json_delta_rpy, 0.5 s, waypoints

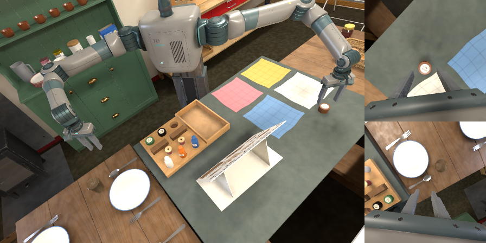R 604 -344 219, 1 0 -100, 19 -98 0, 41. L 108 825 82, 1 0 -100, 27 -96 0, 76. Base. Camera 1026 367 985, -60 -28 -75, -21 96 -19

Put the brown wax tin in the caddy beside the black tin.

{"right": {"position": {"x": 0.0, "y": 0.1, "z": 0.0}, "rotation": {"roll": 0.1, "pitch": 0.0, "yaw": 0.0}}, "left": {"position": {"x": -0.9, "y": 0.2, "z": -47.6}, "rotation": {"roll": 0.0, "pitch": 0.6, "yaw": 0.0}}}
